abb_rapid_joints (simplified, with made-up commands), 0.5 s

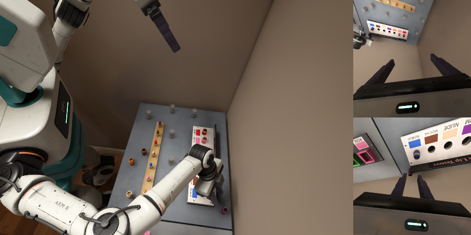R joints 105 42 -113 78 -101 76 -97, 624 -370 113, 30 -29 -91, 71 70 1, 38. L joints 139 -3 -85 35 98 -108 40, 533 39 550, 50 0 -87, 0 100 0, 128. Torso joints 316. Base. Camera 383 -514 858, 21 58 -79, 96 -28 5
T_ROB_R: MoveAbsJ [104.6,42.2,-112.5,77.6,-101.4,75.7,-97.1], v10, fine, tool0;
T_ROB_R: g_MoveTo 38.2;
T_ROB_L: MoveAbsJ [139.3,-2.8,-85.2,34.8,98.3,-107.7,39.8], v10, fine, tool0;
T_ROB_L: g_MoveTo 128.0;
Set_torso [316.2];
Set_base [0.0,0.0,0.0];

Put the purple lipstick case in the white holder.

T_ROB_R: MoveAbsJ [97.2,36.8,-112.3,59.3,-100.4,70.7,-102.3], v150, fine, tool0;
T_ROB_L: MoveAbsJ [139.3,-2.7,-85.2,34.9,98.3,-107.7,39.9], v10, fine, tool0;
Set_base [0.1,0.0,0.0];
